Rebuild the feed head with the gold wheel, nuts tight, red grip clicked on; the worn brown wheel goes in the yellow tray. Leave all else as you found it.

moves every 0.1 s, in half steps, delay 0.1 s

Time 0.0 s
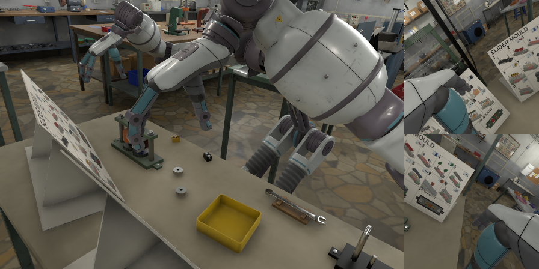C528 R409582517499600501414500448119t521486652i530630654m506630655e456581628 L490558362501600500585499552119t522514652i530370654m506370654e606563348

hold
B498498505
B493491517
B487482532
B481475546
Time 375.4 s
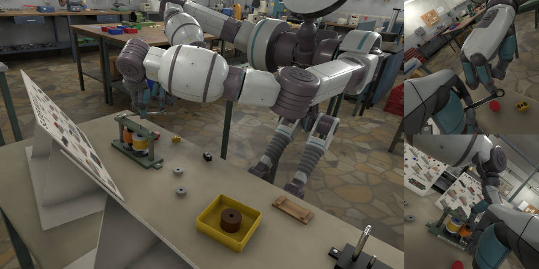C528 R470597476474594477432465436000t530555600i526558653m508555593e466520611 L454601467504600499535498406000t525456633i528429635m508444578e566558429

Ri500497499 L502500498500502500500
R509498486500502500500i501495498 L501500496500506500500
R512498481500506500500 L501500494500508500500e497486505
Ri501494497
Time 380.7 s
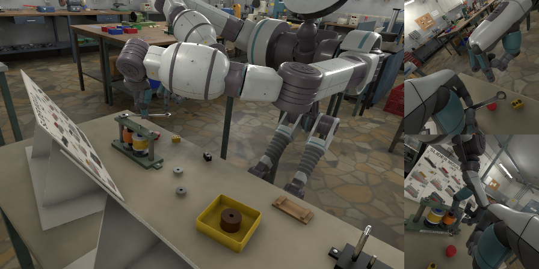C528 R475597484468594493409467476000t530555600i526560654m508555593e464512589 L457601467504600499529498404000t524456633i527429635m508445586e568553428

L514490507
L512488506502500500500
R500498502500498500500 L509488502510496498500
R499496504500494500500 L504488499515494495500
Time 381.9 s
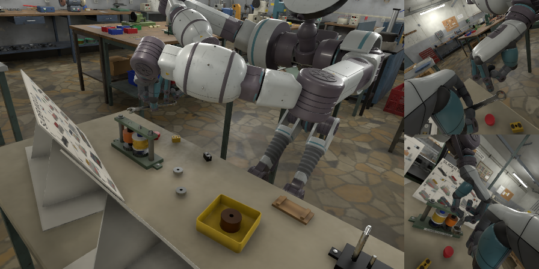C528 R473593488470594486417466456000t530555600i526560654m508555593e466517609 L462593469506599515551510414000t524456633i527429635m508445586e577555418

R484494512497472503500 L506494501502472502500
R484498510495472505500 L506496501502472500500
R482502510493472506500 L504500499500472500500
R481502508493470504500 L504500499500472500500
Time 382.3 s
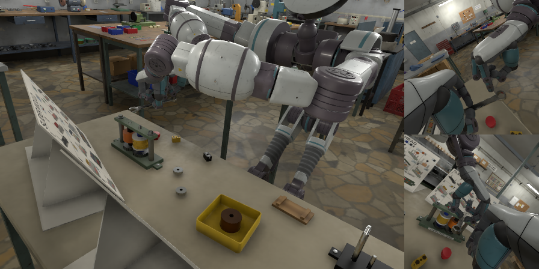C528 R470592491470593478430463439000t530555600i526560654m508555593e471529631 L464592469502599516569510429000t524456633i527429635m508445586e586551412

R479502507494470501500 L504500499500472502500e529474481
R478500503496472501500 L503500497500472502500
R478500501496472501500 L501498496500472500500
R477502497498472500500 L501500496500472500500
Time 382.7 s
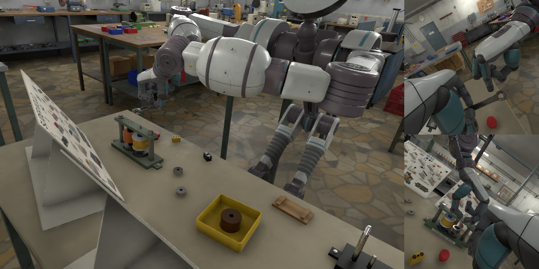C528 R465592491474592469445460426000t530555600i526560654m508555593e475540643 L464592469499599516583510445000t524456633i527429635m508445586e591545408

R475502498496472501500 L501500496500472500500
R474502496494470501500 L501500494500472500500
R474502494494470501500 L498498492500472502500e514456497
R473500490494472501500e504516509 L498498492498472502500e515456501
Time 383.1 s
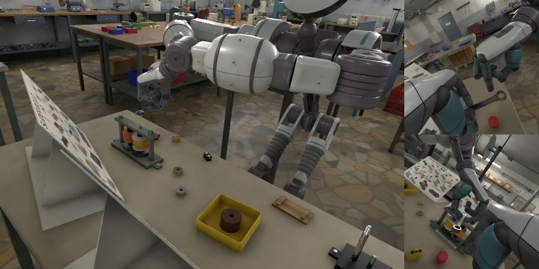C528 R461592491479591464461458418000t530555600i526560654m508555593e478545648 L464592468497599516592509461000t524456633i527429635m508445586e594541407

R475500487494472501500e502504500 L498498490498472500500e511458504
R474504485496472499500e496490491 L500502490500472500500e505460503
R474496483498474498500 L498496490500474500500
R478500484500476498500 L497500488500476500500
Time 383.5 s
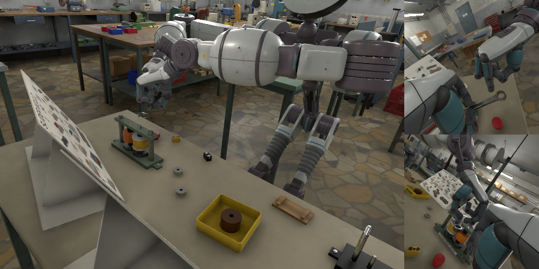C528 R456592488487589457479455413000t530555600i526560654m508555593e478545648 L463592466493599514598510481000t524456633i527429635m508445586e597531407

R480502482500478500500e486474474 L498502490498478500500
R479504480500480500500e483486471 L498504490498480500500
R479508480500478500500e481498470 L497506488500480500500
R479510478500476500500 L497508486500478500500
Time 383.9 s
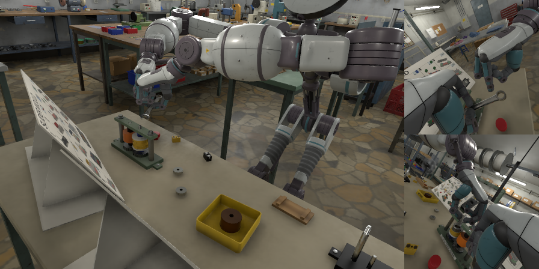C528 R452593484494590456493456411000t530555600i526560654m508555593e475540642 L463592464491599513600509498000t524456633i527429635m508445586e597526408

R480514474500474500500 L496514484500474500500
R481514470500474500500 L496516484498474500500
R480514468498474498500 L498514482498474500500
R484510473498478498500 L498510484498478500500
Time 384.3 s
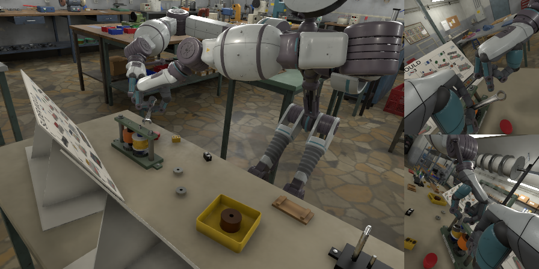C528 R448596477504590456512456411000t530555600i526560654m508555593e468541630 L462595460489599511598509518000t524456633i527429635m508445586e596524409

R487508478500484500500 L499508488500484500500e497492505
R495504487500490500500 L499504494500490500500
hold
L500498502
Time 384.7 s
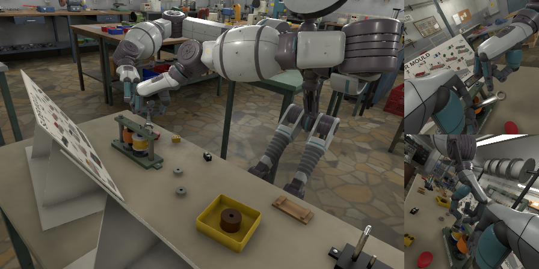C528 R446597473510589456521455413000t530555600i526560654m508555593e466542625 L462597458487599510595509528000t524456633i527429635m508445586e595523410

L500500502498500500500
hold
L500500500
hold
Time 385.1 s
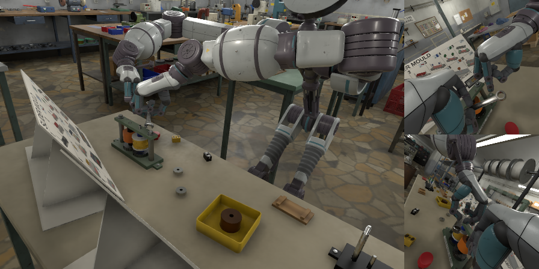C528 R446597473509589456521455413000t530555600i526560654m508555593e466542625 L462597458487599509595510528000t524456633i527429635m508445586e595523410

L502490500
L502478500
L518464488500498498500
L541456474500492498500e540470487
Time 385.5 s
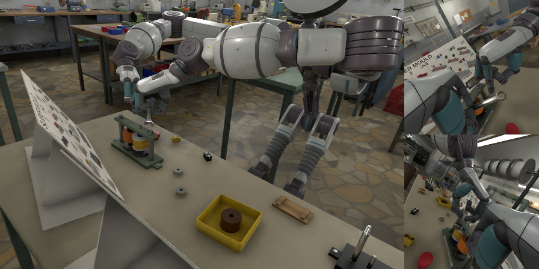C528 R446597473509589456521455413000t530555600i526560654m508555593e466542625 L463593457488599509595509529000t524456633i527429635m508445586e597521410

L564462457499488496500e563466478
L582478446499486496500e576472473
L591494440499484494500e583482469
L593498440499484494500e586486470
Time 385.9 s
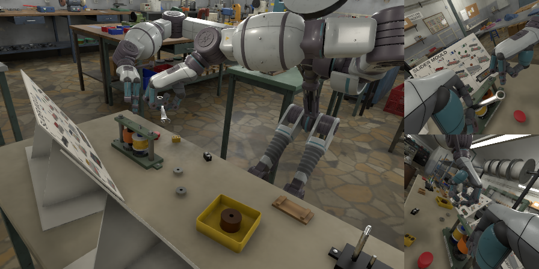C528 R446597473509589456521455413000t530555600i526560654m508555593e466542625 L477587448488599507593508537000t524456633i527429635m508445586e608516406

L593500438499484494500e584488475
L593500438499482494500e587492476
L593502440501482494500e586494480
L593500440501484494500e587494484
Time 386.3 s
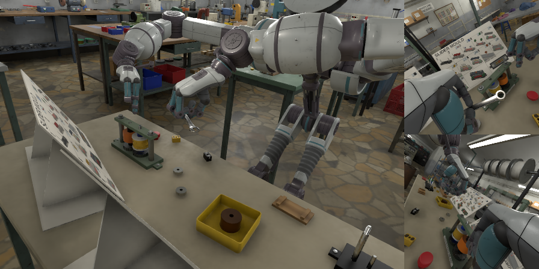C528 R446597473509589456521455413000t530555600i526560654m508555593e466542625 L499587434491599505587506550000t524456633i527429635m508445586e631514399

L593500440498484492500e587498486
L593500440498484492500e588502488
L593500440501482494500e588504492
L593500438501482494500e589502496
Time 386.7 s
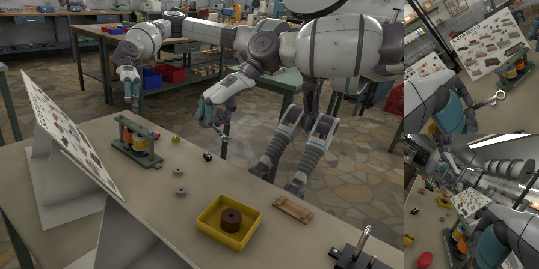C528 R446597473509589456521455413000t530555600i526560654m508555593e466542625 L516587423494600504581503558000t524456633i527429635m508445586e646514396

L593502438500484492500e590506498
L593500438499484494500e589510502
L593502438499482494500e589514504
L593500440501484494500e589536502
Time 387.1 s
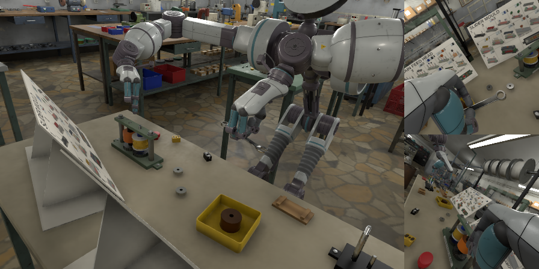C528 R446597473509589456521455413000t530555600i526560654m508555593e466542625 L539588408497600503572500569000t524456633i527429635m508445586e671517396

L593498438501484494500e587548503
L593502438501484494500e586538509
L591510438501484494500e581530514
R498500500 L587522441501484494500e573532516
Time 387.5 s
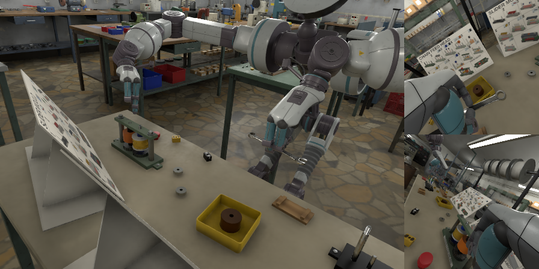C528 R446597473509589456521455413000t530555600i526560654m508555593e466542625 L558588395500600504564497577000t524456633i527429635m508445586e690525398

L571548453501486494500e556534512
L550576468499490496500e534534507
L527594482e518532500
L511592493500498498500
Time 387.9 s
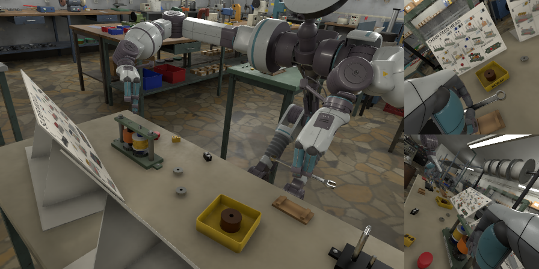C528 R446597473509589456521455413000t530555600i526560654m508555593e466542625 L570602388502600504558496582000t524455633i527429635m508445586e699533400

L502572500
L500548502
L500524500
Lt501496498i500503499
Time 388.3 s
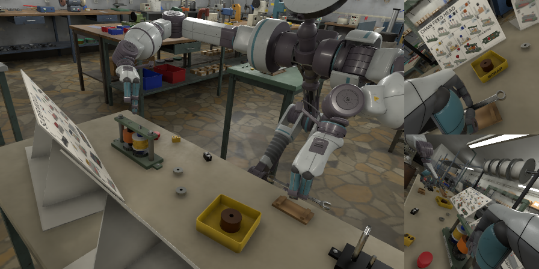C528 R446597473509589456521455413000t530555600i526560654m508555593e466542625 L570614388503600504557495582000t524455633i527429635m508445586e698536399

hold
hold
L500508500
L500518502
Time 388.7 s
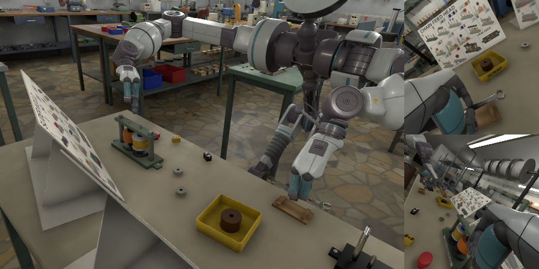C528 R446597473509589456521455413000t530555600i526560654m508555593e466542625 L570614388503600504557495582000t524455633i527429635m508445586e698537398

L500532502
L498540502e493508495
L500536500498500502500e498506498
L500528500
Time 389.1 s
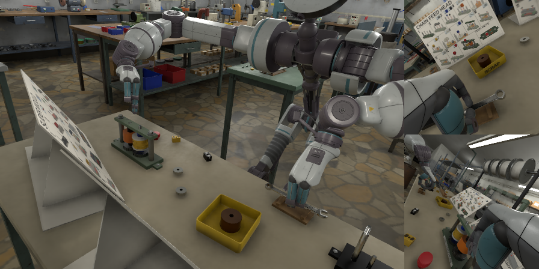C528 R446597473509589456521455413000t530555600i526560654m508555593e466542625 L570622388502600504557496582000t524455633i527429635m508445586e697539398

L500520502
L500510500
hold
L500502500
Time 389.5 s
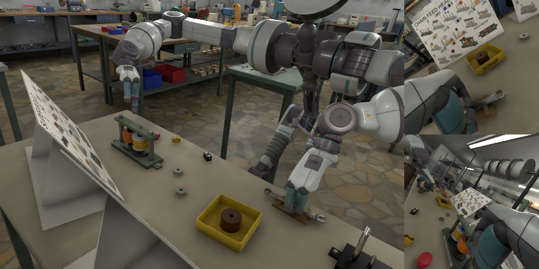C528 R446597473509589456521455413000t530555600i526560654m508555593e466543625 L570625388502600503557496582000t525455633i527429635m508445586e696540398

hold
hold
L500502500t501497499
Lt500499500i500501500
Lt500501500i500499500
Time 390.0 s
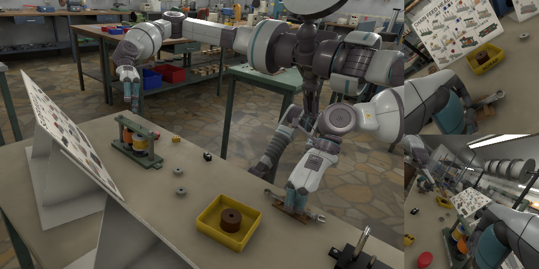C528 R446597473509589456521455413000t530555600i526560654m508555593e466543625 L570625388502600503557496582000t525455633i527429635m508445586e696540397

hold
Lt500501500i500499500
Lt500502500i500498500
Lt500504500i499496500
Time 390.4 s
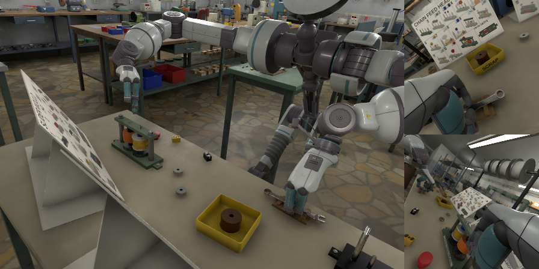C528 R446597473509589456521455413000t530555600i526560654m508555593e466543625 L570625388502600503557496582000t524456633i527428635m508445586e696540397

Lt500508500i499492500m500500502
Lt500506500m500500503
Lt500503500m500501504
L500498500i500499500m500500504
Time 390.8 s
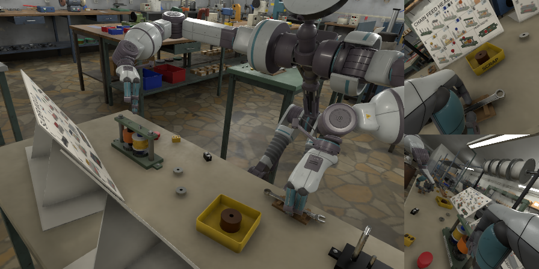C528 R446597473509589456521455413000t530555600i526560654m508555593e466543625 L570625388502600503557496582010t524463633i526420635m508446589e696540397

L500492500m500500503
L500484500
L500476500m500500501
L500470500
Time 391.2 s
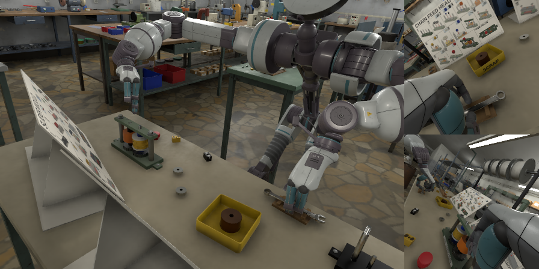C528 R446597473509589456521455413000t530555600i526560654m508555593e466543625 L570622388502600503557496582010t524463633i526420635m508446592e697540398

L500462500
L500458500e507482505
L500466500
L500474500
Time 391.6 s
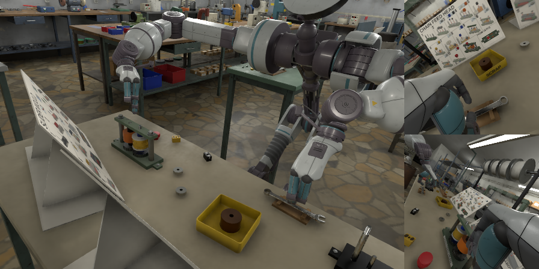C528 R446597473509589456521455413000t530555600i526560654m508555593e466543625 L570614388501600503557497582010t524463633i526420635m508446593e698537399

L500488500
hold
hold
L500510500500502500500
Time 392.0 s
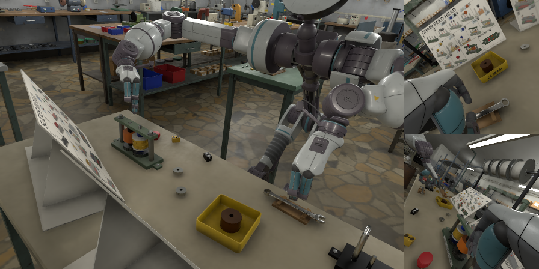C528 R446597473509589456521455413000t530555600i526560654m508555593e466543625 L570613388502600503557496582010t524463633i526420635m508446593e698536399

L500522500500504500500
L498536498500508498500
L498546498502508498500
L498550500e495510495
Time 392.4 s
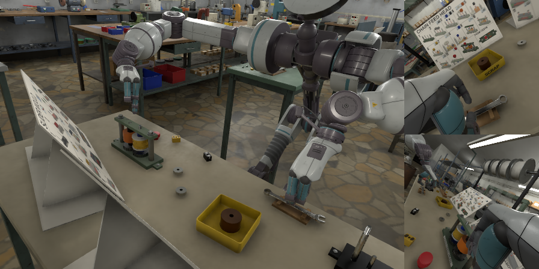C528 R446597473509589456521455413000t530555600i526560654m508555593e466543625 L570619388503600504561495579010t524463633i526420635m508446593e697539398

L500546500500502500500e493510495
L500532502e495508497
L500520502
L500508500
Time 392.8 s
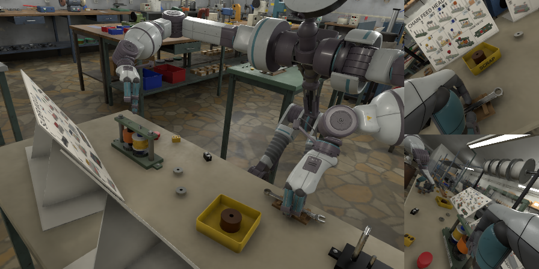C528 R446597473509589456521455413000t530555600i526560654m508555593e466541625 L570626388503600504562495579010t524463633i526420635m508446593e696540397

hold
hold
Lt500497500i500502501
Lt500496500i500504501
Lt500496500
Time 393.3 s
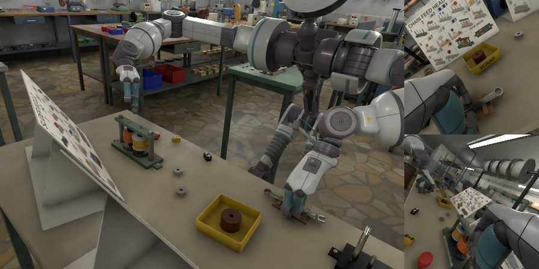C528 R446597473509589456521455413000t530555600i526560654m508555593e466542625 L570626388503600503562496579007t524461633i526422635m508446593e696541397

Lt500497500i501504500
Lt500498500i501505500
Lt500497500
Lt500497500i500504501
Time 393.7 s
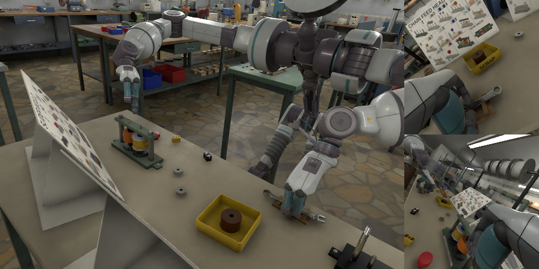C528 R446597473509589456521455413000t530555600i526560654m508555593e466542625 L570627388503600503562496579002t524458633i527426635m508446593e696541397

Lt500501500i499500500
Lt500498498i500503498m500500499
Lt501494497i501506497m500501496
L502504502500500500500t501492496i501508497
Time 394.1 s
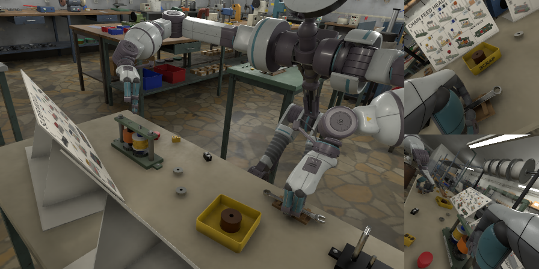C528 R446597473509589456521455413000t530555600i526560654m508555593e466542625 L570627388503600503562496579001t524458633i527426634m509446592e696541397

Lm500500496
Lt501492497i502508497m500500496
Li501508497m500500496
Lm500500496
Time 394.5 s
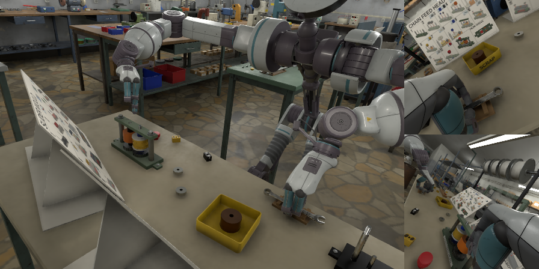C528 R446597473509589456521455413000t530555600i526560654m508555593e466542625 L570627388502600503562496579000t524456632i527428634m509446586e697541397

Lm500500496
L500500500
L500496500m500500497
L500490500
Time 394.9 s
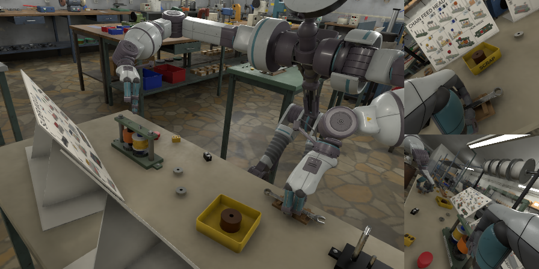C528 R446597473509589456521455413000t530555600i526560654m508555593e466542625 L570627388502600503562496579000t524456632i527428634m509446582e697541397

L500482500m500499498
L500474500
L500470502m500498498
L500470502
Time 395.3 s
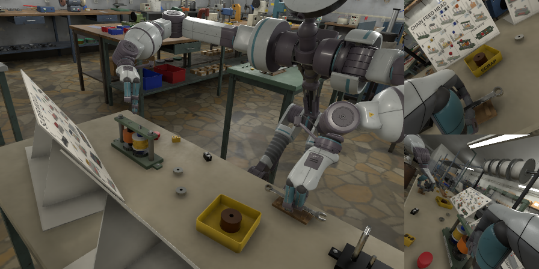C528 R446597473509589456521455413000t530555600i526560654m508555593e466542625 L570623388503600503562496579000t524456632i527428635m509445580e697540398

L500476500
L500486498
L500494500
hold
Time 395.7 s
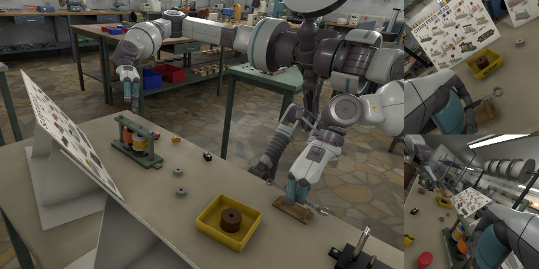C528 R446597473509589456521455413000t530555600i526560654m508555593e466542625 L570618388503600503562496579000t524456632i527428635m509444578e698539398

hold
hold
L500486500e500490502
L500470500e503484503
L500440500e510480506
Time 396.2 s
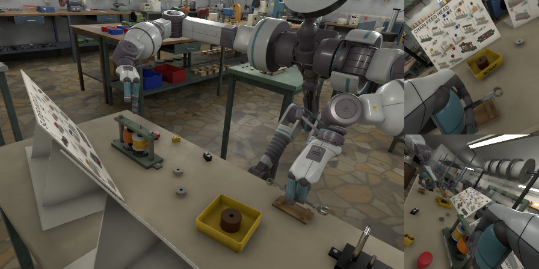C528 R446597473509589456521455413000t530555600i526560654m508555593e466542625 L570617388503600503562496579000t524456632i527428635m509444578e699537399

R498500500 L500416500e510472508
L495398503e506466507
R500500500 L484394510500502500500e491460504
L457410528500508500500e466456495
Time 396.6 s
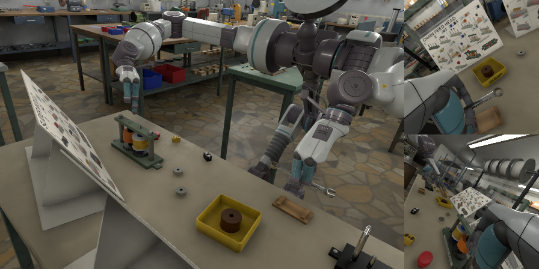C528 R445598473509589456521455413000t530555600i526560654m508555593e466542625 L570601388502600503562496579000t524456632i527428635m509444578e700533400

L432436544502514500500e438456488
L414468554502516500500e416462482
L407492558500516500500e408468482
L404504563500516502500e400476484
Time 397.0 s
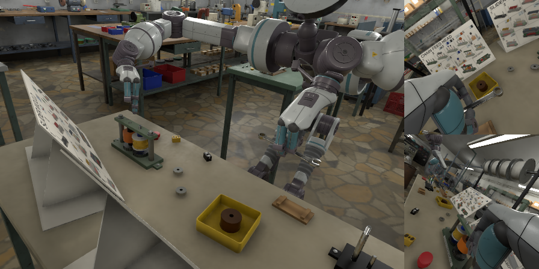C528 R446597473509589456521455413000t530555600i526560654m508555593e466542625 L557587396502600504568496573000t524456632i527428635m509444578e688524398

L404504565500518502500e405478487
L406504563500518502500e402480492
L406506563500518502500e403484495
L406504563501516504500e402488500
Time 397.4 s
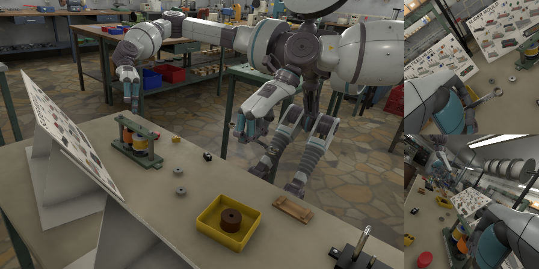C528 R446597473509589456521455413000t530555600i526560654m508555593e466542625 L534588411503600503578496563000t524456632i527428635m509444578e661518395

L406504563501516504500e402496502
L405504561501518504500e401498506
L406506563500518502500e402498510
L406504563501518504500e403496516
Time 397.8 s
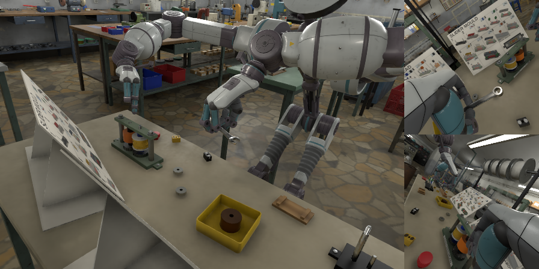C528 R445597473509589456521455413000t530555600i526560654m508555593e466542625 L514589425502600503585497552000t524456632i527428635m509444578e639516396

L406504563501516504500
L405504561501516504500i502509496
L405504561500518502500e403508526
L405504561501518504500e409502531
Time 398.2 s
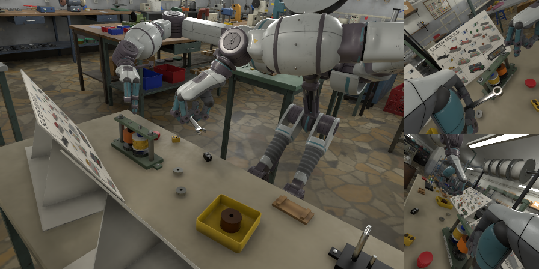C528 R445597473509589456521455413000t530555600i526560654m508555593e466542625 L496590436501600504590497543000t524456632i527428635m509444578e624517399

L406504563501516504500
L407506560501516504500
L409508558501516504500e414518538
L421522549500514502500e426520535
